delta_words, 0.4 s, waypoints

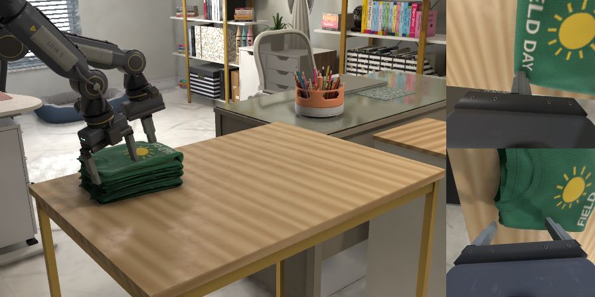R -273 441 1182, 14 97 18, 67 -22 71, 105. L -217 444 1418, 18 98 3, -84 17 -52, 0. Base. Camera 531, -1 32 95, 100 3 0

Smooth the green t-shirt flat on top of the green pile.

R left 1 down 4 L right 1 down 6 open 1
